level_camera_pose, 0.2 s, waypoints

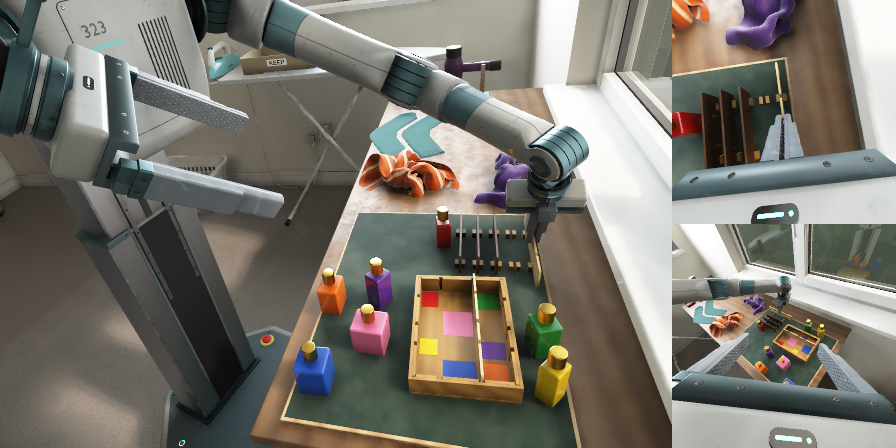R -117 177 394, 67 60 43, 33 28 -90, 128. L 330 582 716, 9 93 37, 97 0 -24, 3. Camera 636, -8 56 82, 99 15 0
R471544349567560543533528410128 L582645429509593537597500476003

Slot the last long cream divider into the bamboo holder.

R471544348567560543533527410128 L582645429509593537597500476000
